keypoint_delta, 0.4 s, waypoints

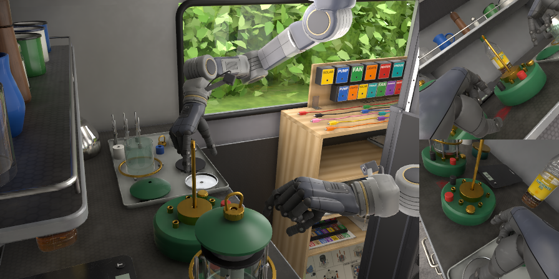R -25 405 813, 26 95 -18, -57 0 -82, 69, tips 15 -10 124, 16 103 124, 6 43 74, -10 40 66, -21 39 59. L 131 415 577, -64 77 6, 76 64 -7, 29, tips 15 -16 124, 15 -77 125, 6 -44 74, -10 -40 66, -21 -39 59. Base. Camera 503, 0 40 92, 100 0 0

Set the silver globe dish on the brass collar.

R499535543497501517508501499t500500500i500501500m500500499r500500500l500500500 L500500499497497501504503500t500500500i500500500m500500499r500500500l500500500 B500500500
